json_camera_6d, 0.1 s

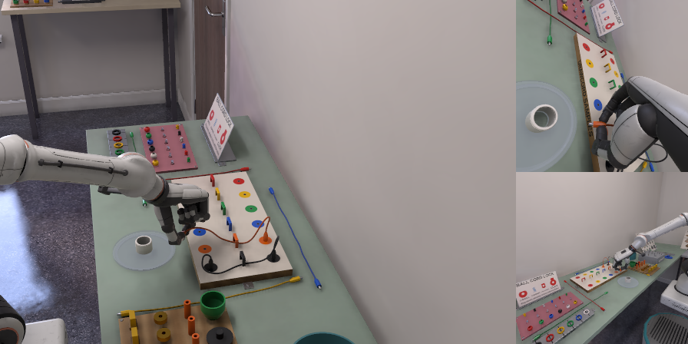R -180 164 1503, 19 87 45, 42 -48 77, 0, tips 24 52 154, 26 78 157, 9 64 89, -15 61 80, -31 59 73. Base. Camera 1002, 4 -85 -53
{"arm": {"position": [-0.180, 0.164, 1.503], "rotation": [-0.887, -0.045, 0.460, 0.422, -0.484, 0.766], "gripper": 0.000, "thumb": [0.024, 0.052, 0.154], "index": [0.026, 0.078, 0.157], "middle": [0.009, 0.064, 0.089], "ring": [-0.015, 0.061, 0.080], "little": [-0.031, 0.059, 0.073]}, "base": [0.000, 0.000, 0.000]}

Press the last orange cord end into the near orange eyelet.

{"arm": {"position": [-0.178, 0.161, 1.506], "rotation": [-0.857, -0.035, 0.514, 0.468, -0.469, 0.749], "gripper": 0.000, "thumb": [0.027, 0.067, 0.148], "index": [0.029, 0.065, 0.149], "middle": [0.009, 0.064, 0.089], "ring": [-0.015, 0.061, 0.080], "little": [-0.030, 0.059, 0.073]}, "base": [0.000, 0.000, 0.000]}
